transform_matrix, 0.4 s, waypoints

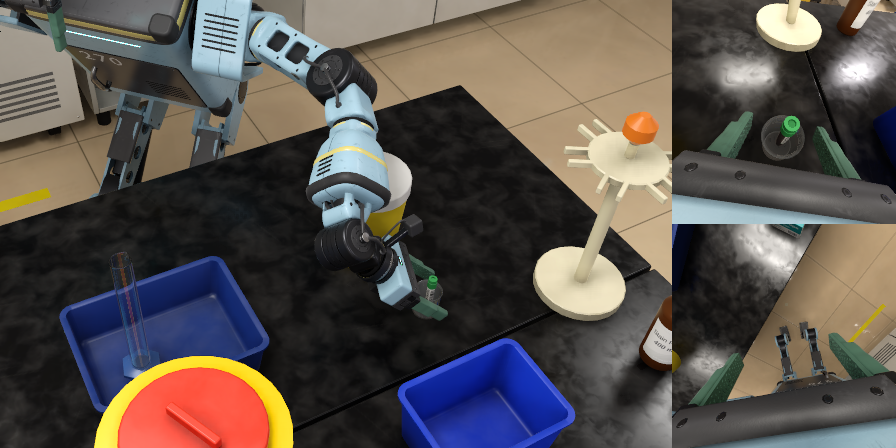R 431 25 348, 0 0 -100, 0 -100 0, 110. L 494 747 48, -32 68 -66, 90 43 0, 78. Camera 1399 789 1101, -68 -16 -71, -28 96 5
right matrix: 1.000 -0.001 0.000 0.431 -0.001 -1.000 0.000 0.025 0.000 0.000 -1.000 0.348; gripper: 0.110
left matrix: -0.286 0.903 -0.322 0.494 0.592 0.430 0.682 0.747 0.754 0.004 -0.657 0.048; gripper: 0.078

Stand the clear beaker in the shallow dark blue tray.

left matrix: -0.386 0.908 -0.163 0.493 0.832 0.419 0.363 0.749 0.398 0.004 -0.917 0.034
